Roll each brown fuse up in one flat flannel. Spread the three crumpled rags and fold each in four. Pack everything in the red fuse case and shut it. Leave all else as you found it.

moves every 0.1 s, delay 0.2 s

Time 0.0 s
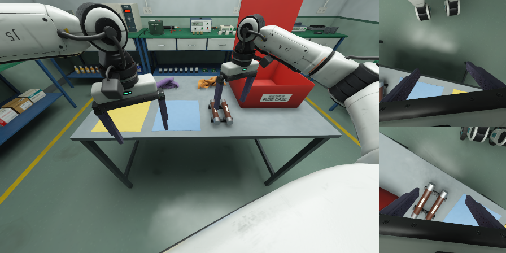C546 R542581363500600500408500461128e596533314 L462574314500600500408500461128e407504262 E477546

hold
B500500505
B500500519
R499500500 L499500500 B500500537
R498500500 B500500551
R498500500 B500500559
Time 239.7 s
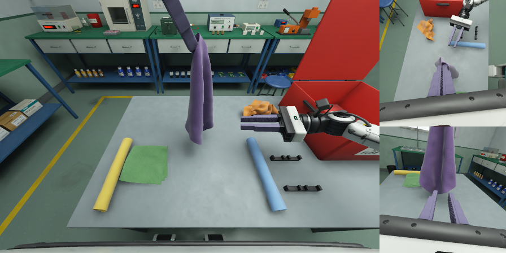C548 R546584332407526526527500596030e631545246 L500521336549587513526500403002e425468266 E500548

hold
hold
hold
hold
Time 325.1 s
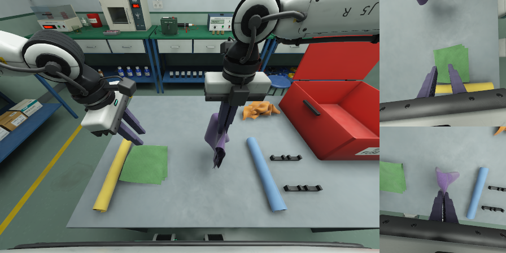C548 R523572312500600500600500499003e592498284 L457581312518597514502514401030e381500268 E500548

hold
hold
hold
R511499497
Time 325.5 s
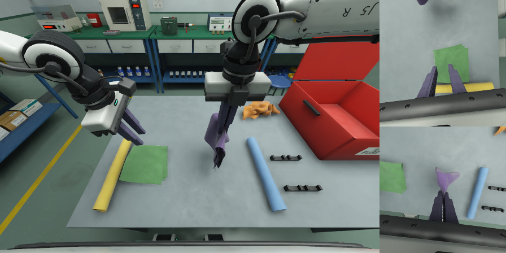C548 R523572312500600500600500499003e592498284 L457581312518597514502514401030e381500268 E500548

R522498493
R529498491
R531498490500500500500
R533497490
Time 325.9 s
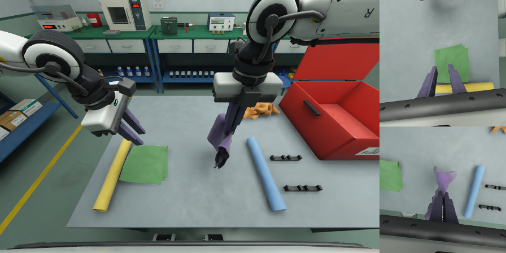C548 R531572309500600500600500499003e600499280 L457581312518597514502514401030e381500268 E500548

R536496489
R538497488e530507473
R539497488e528508471
R540497488
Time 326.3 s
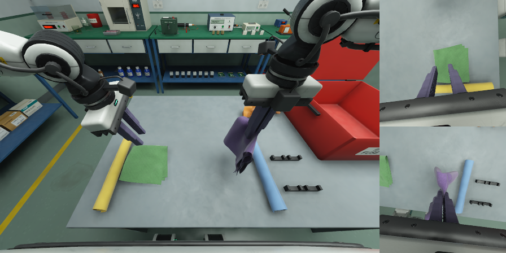C548 R546570304499600500600501499003e613502269 L457581312518597514502514401030e381500268 E500548

R541497488
R541498488
R541498488
R541498489
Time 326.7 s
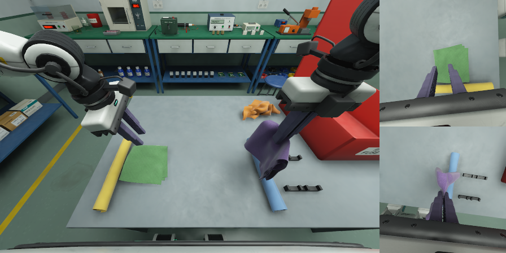C548 R564569299499600500600501499003e625510255 L457581312518597514502514401030e381500268 E500548

R541498490
R540499491
R541500491
R543500492
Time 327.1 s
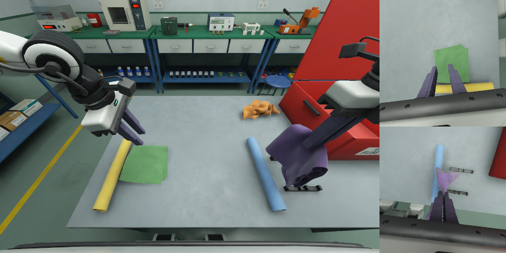C548 R582568294499600500600501499003e632520241 L457581312518597514502514401030e381500268 E500548

R546501492
R549502492501500499500
R551502492
R551502492
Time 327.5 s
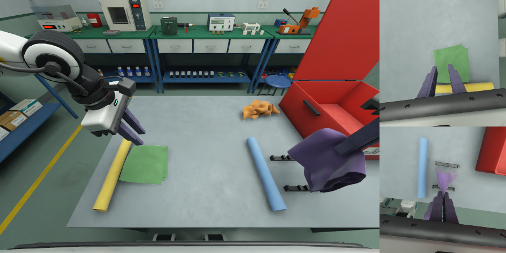C548 R602569290499600501600501499003e635530228 L457581312518597514502514401030e381500267 E500548

R551503493501500499500
R552503492
R553503492501500499500e499505484
R552504493e499501486
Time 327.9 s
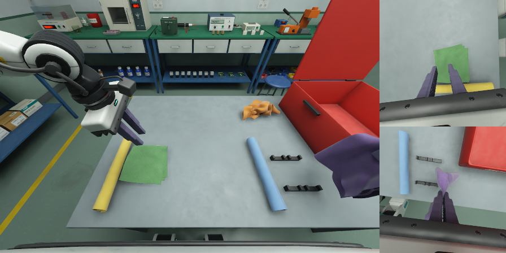C548 R625570286499600502600501499003e635537219 L457581312518597514502514401030e381500268 E500548

R551505494501500499500e499501491
R548505495e499503494
R544505495501500498500
R540505496501500498500
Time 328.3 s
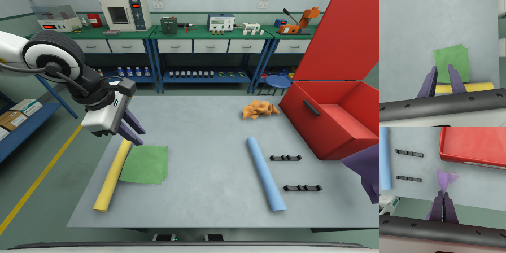C548 R647572283499600503600501499003e634538215 L457581312518597514502514401030e381500268 E500548

R536505497
R531505497501500499500
R525506498
R517506500501500499500
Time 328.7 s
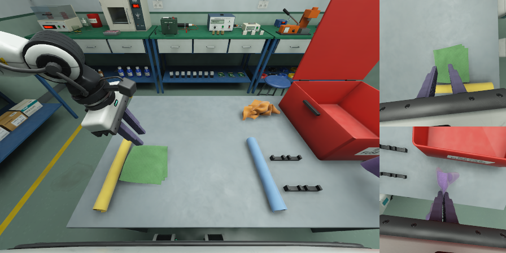C548 R663575280499600504600501499003e634537215 L457581312518597514502514401030e381500268 E500548

R511507500
R506510500501500500500
R503513500501500501500
R501513501500500502500
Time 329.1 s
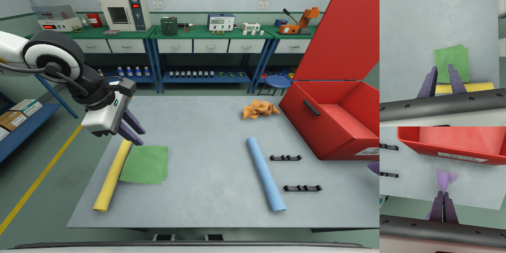C548 R668579280500600505600500499003e635537215 L457581312518597514502514401030e381500268 E500548

R500512500500500503500
R500507500
R500503500
hold
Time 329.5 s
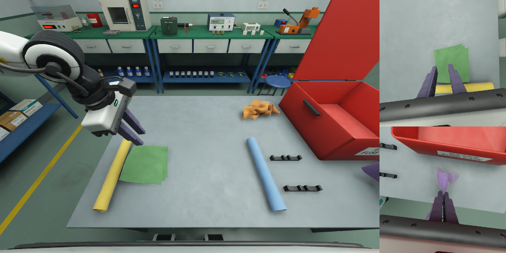C548 R669583280496600505600504499003e634537214 L457581312518597514502514401030e381500268 E500548

R500500500
hold
hold
hold
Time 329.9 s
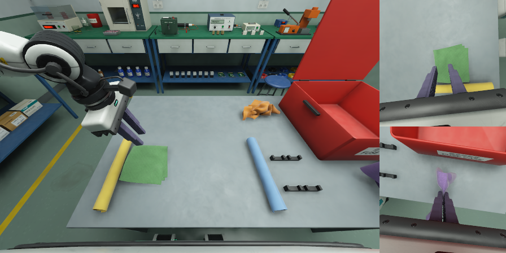C548 R669584280497600505600503499003e634537214 L457581312518597514502514401030e381500268 E500548

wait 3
E498499
E482497
E453493
E420488
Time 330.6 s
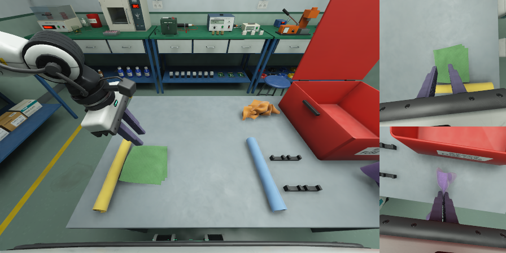C548 R668584283496600505600503501003e635537217 L456581311517597514504514401030e380500265 E499548

E393485
E382483
E389484
E413488
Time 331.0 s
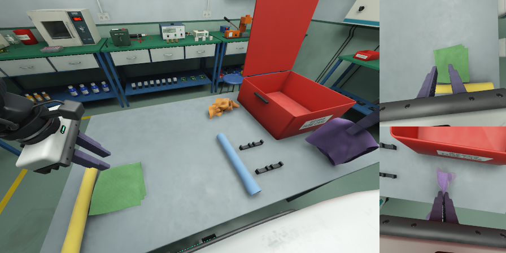C545 R633585345495600504591503540003e628538271 L427582288510597520543514411030e376501216 E476545

E448493
hold
hold
hold
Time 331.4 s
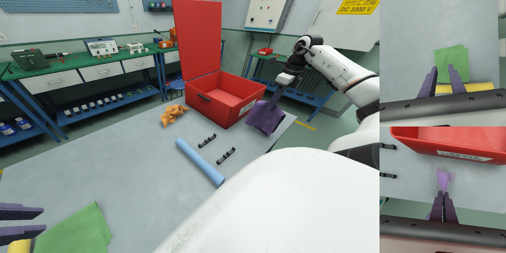C542 R592586379494600502576503565003e610539307 L413583264504597522567514427030e385502180 E459542

hold
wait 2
R498503499498500501500
R497506497497500503500
R495507496497500504500
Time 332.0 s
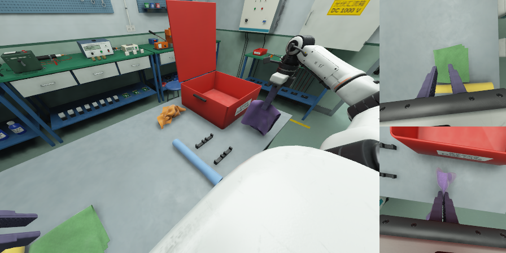C542 R591586380494600502575504566003e609539308 L412583263504597522568514428030e385502179 E458542

R495508495496500505500
R493509494495500506500
R491509492495500506500
R489510490495500506500e500504499
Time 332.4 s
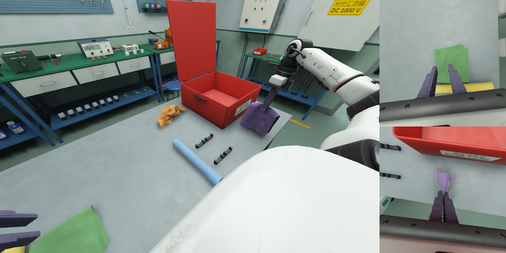C542 R589590378487599496574513565003e609539309 L412583263504597522568514428030e385502179 E458542

R488510489494500507500e499505501
R488510490494500507500
R488512489494500506500
R488513489494500506500
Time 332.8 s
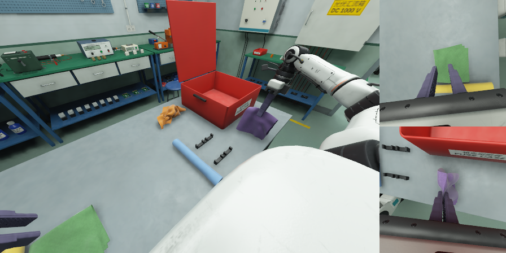C542 R584594374477597487573525564003e609540309 L412583263504597522568514428030e385502179 E458542

R488513489495500507500
R488514489495500507500
R488515489495500506500
R489516490495500505500
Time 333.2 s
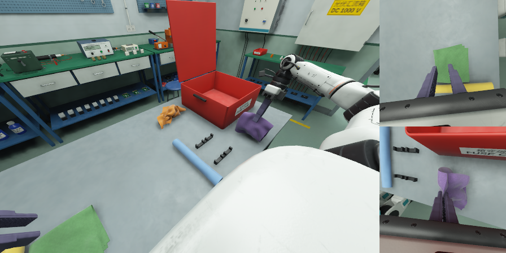C542 R578600369469593480570537561003e609541308 L412583263504597522568514428030e385502179 E458542

R489516490495500505500
R489515490496500505500
R490515491497500505500
R490516491497500505500
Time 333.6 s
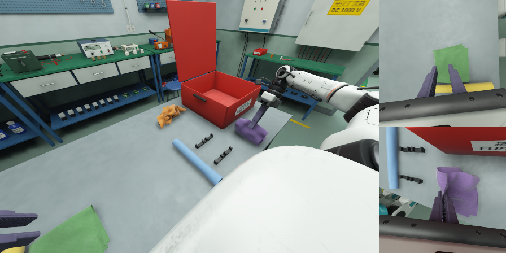C542 R573607364461588472566547558003e609541308 L412583263504597522568514428030e385502179 E458542

R490517492497500505500
R491516492497501504500
R492515493498501504500
R493513494498501503500
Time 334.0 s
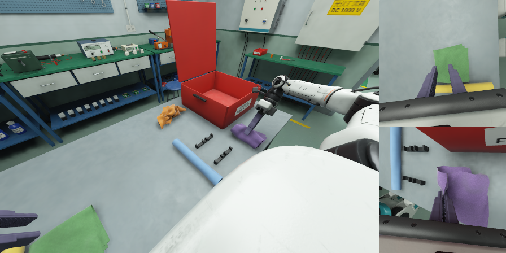C542 R569614360455584468563555556003e608540309 L412583263504597522568514428030e385502179 E458542

R495510495498500502500
R497505497
hold
hold
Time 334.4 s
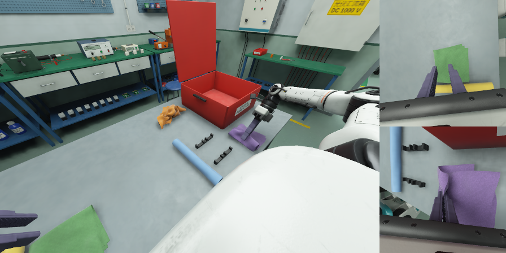C542 R566619358452581466561559554003e608540310 L412583263504597522568514428030e385502179 E458542

hold
R499500499503500497500
R499499499507500492500
R499498498509500489500
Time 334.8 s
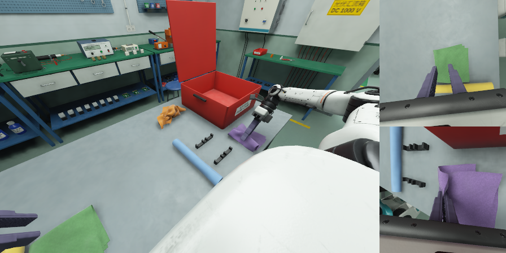C542 R566619358452581467561558554003e609540309 L412583263504597522568514428030e385502179 E458542

R498497498509500488500
R498497499510499487500
R498497499511499487500
R498497498512500486500
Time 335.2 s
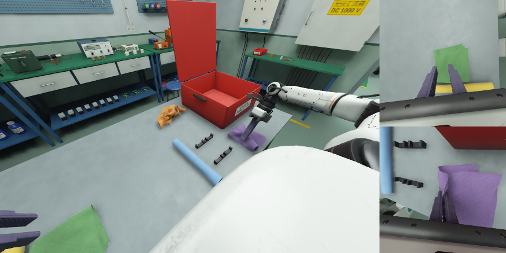C542 R565618357468592479569538561003e613541302 L412583263504597522568514428030e385502179 E458542

R498497498511500486500
R497498498510500487500
R497499497510500487500
R498500497510500487500
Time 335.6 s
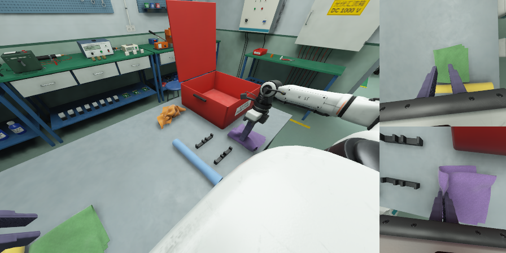C542 R564617356488599495574512566003e615540298 L412583263504597522568514428030e385502179 E458542

R497501497510500488500
R496501497509500488500
R496502496509500487500
R496503496510500487500
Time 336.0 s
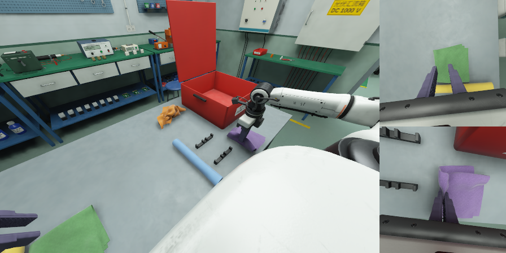C542 R563617355508599511574487566003e614538300 L412583263504597522568514428030e385502179 E458542

R496502496510500488500
R496502496509500488500
R495503496509500489500
R495502497508500490500
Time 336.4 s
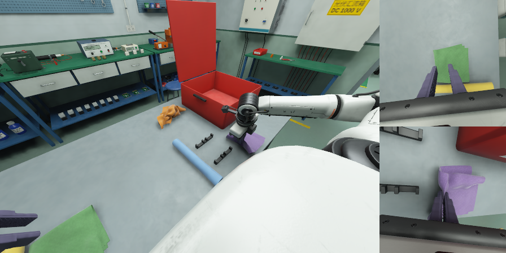C542 R561618353527593525570463562003e609537308 L412583263504597522568514428030e385502179 E458542

R497502497507501491500
R497502497506501492500
R498502497505500494500
R499502498503500496500
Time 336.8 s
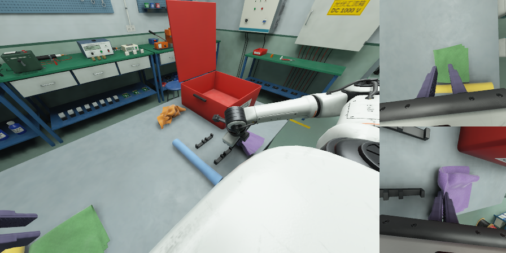C542 R559619352540584536563446556003e601537318 L412583263504597522568514428030e385502179 E458542

hold
hold
hold
R501499501500500501510
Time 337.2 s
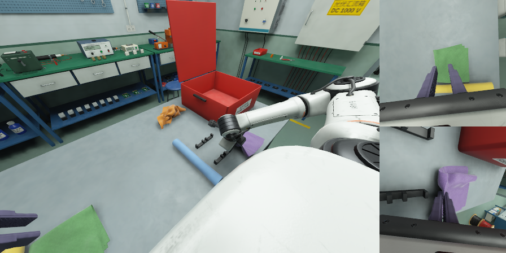C542 R559619351544580539560441553003e599537321 L412583263504597522568514428030e385502179 E458542

R503498503500500500519
R504498503
R503496503
R500493501
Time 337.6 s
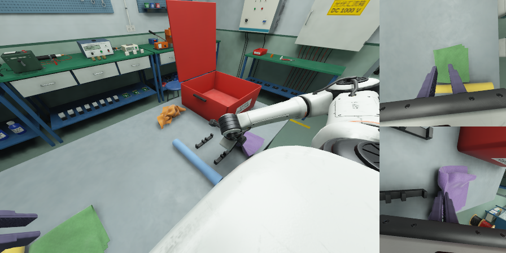C542 R560619352544581539560441554005e600537319 L412583263504597522568514428030e385502179 E458542

R498491498
R495488496
R493484494
R491482492
